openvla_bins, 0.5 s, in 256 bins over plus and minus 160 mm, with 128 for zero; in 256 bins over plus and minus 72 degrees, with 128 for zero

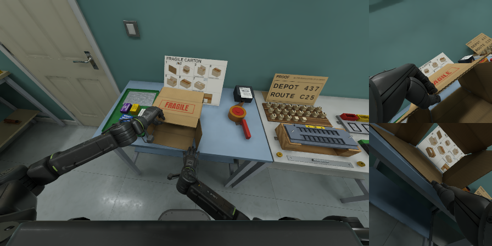R 23 223 725, 6 41 91, 20 -90 39, 24, tips 47 87 62, 20 121 80, 4 128 87, -12 119 85, -33 103 71. L -97 -25 597, 39 15 91, -29 96 -3, 5, tips 14 -19 104, 17 -33 102, 3 -39 105, -10 -38 102, -23 -40 92. Base. Head 0 52. Camera 1529, 0 -61 -79

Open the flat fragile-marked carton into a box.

128 128 128 128 128 128 31 128 128 128 131 127 129 128 129 127 127 128 126 128 128 128 142 133 123 130 128 128 0 127 130 129 128 130 127 128 131 126 128 126 129 128 128 128 128 128 128 128 128
